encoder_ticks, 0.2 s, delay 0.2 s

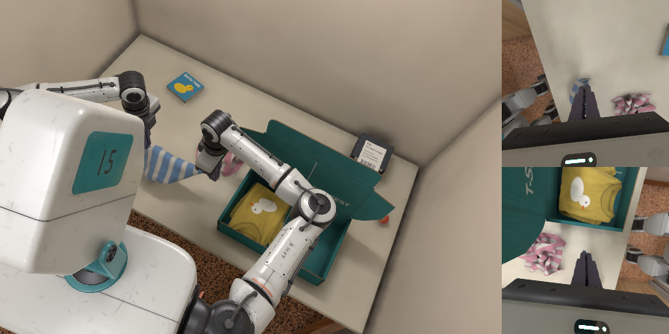R joints 83 21 -86 91 84 -92 -10, 467 -63 141, 0 0 -100, -98 18 0, 2. L joints 85 36 -88 93 86 -90 -44, 491 169 143, -1 0 -100, 98 -18 -1, 3. Torso joints 404. Base. Camera -27 -229 1179, 47 6 -88, 32 -94 11
2992,2292,1071,3085,2999,1002,1929,2,3012,2459,1052,3102,3028,1025,1549,3,404,0,0,2048

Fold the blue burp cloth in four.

2947,2285,1045,3033,2957,1052,1888,2,2955,2396,1023,2974,2983,1097,1489,0,404,0,0,2048
